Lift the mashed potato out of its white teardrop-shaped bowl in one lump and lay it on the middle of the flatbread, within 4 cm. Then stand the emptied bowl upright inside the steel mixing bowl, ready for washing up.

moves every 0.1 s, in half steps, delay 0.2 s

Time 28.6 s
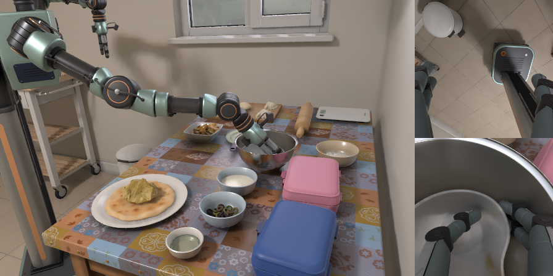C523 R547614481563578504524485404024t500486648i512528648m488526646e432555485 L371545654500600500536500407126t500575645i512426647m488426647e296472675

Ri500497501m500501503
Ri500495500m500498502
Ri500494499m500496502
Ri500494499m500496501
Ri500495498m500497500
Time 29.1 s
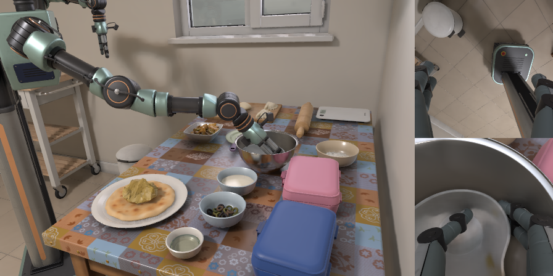C523 R547614481563578504524485404033t500476650i512525649m488526648e432555484 L371545654500600500536500407126t500575645i512426647m488426647e296472675

R498498501i500498499m500499499
R497488499i500501500m500501500
R498476497t500499500i500502501m500502500
R500462493t500497499i500503500m500503500
R499456491t500496500i500504500m500504500
R498448497t500495500i500505500m500505500
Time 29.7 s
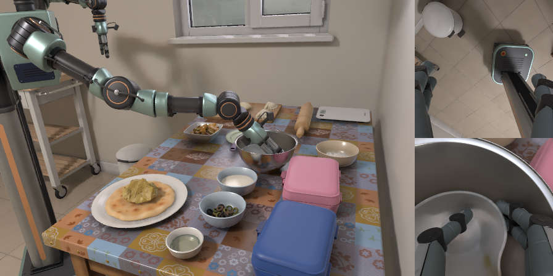C523 R547612480563578504524485404032t500476650i512524649m488524648e432555484 L371545654500600500536500407126t500575645i512426647m488426647e295472675

R497440499t500490498i500509499m500510499
R498426501t500486496i500515498m500515498
R497418502i500512499m500512499
R496414505t500495498i500505499m500505499
R496424505m500498499
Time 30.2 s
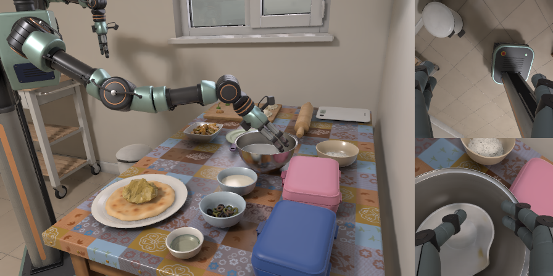C523 R547598479563578504524485404053t500465648i512534648m488536647e431555480 L371545654500600500536500407126t500575645i512426647m488426647e295472675

R498432504t500501500m500497500
R497448502i500499500
R498462501
R498474501
R498486501
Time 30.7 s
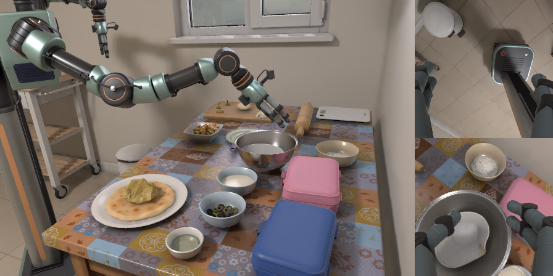C523 R547580480563578504524485404062t500460646i512539647m488539647e432551479 L371545654500600500536500407126t500575645i512426647m488426647e296472675

hold
hold
hold
Rt500501500
hold
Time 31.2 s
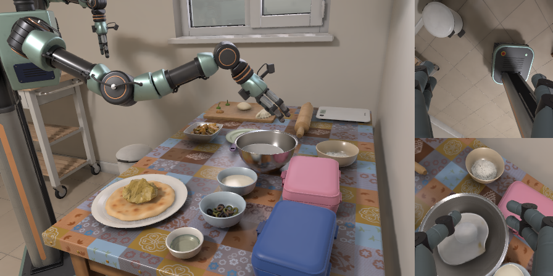C523 R547577481563578504524485404061t500460646i512538647m488538647e433550479 L371545654500600500536500407126t500575645i512426647m488426647e295472675

hold
hold
hold
hold
hold
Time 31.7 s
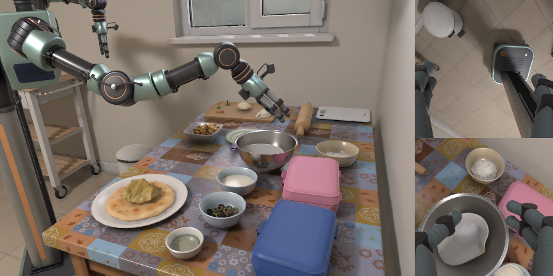C523 R547577481563578504524485404060t500461646i512538647m488538647e433550479 L371545654500600500536500407126t500575645i512426647m488426647e295472675

done
